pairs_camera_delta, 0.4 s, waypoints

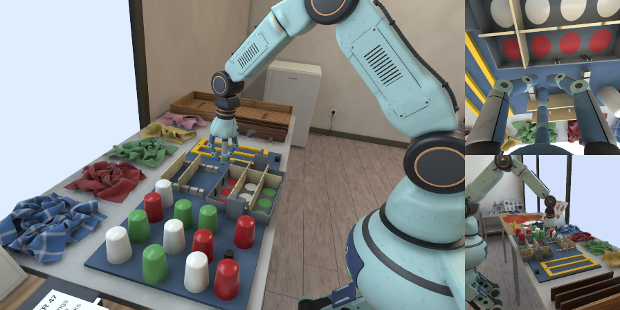R -33 12 897, -8 88 48, -81 22 -54, 16, tips 0 -16 147, 13 8 147, -14 8 146. Base. Camera 1331, 8 -88 -47

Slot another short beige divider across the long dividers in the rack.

position x=-91 y=-9 z=+3 rotation rx=-2.4 ry=+24.1 rz=+13.0 grip=-1 thumb thumb_x=+0 thumb_y=+0 thumb_z=+0 index index_x=+0 index_y=+0 index_z=+0 middle middle_x=+0 middle_y=+0 middle_z=+0 | base forward=+0 left=+0 turn_left=+0.0
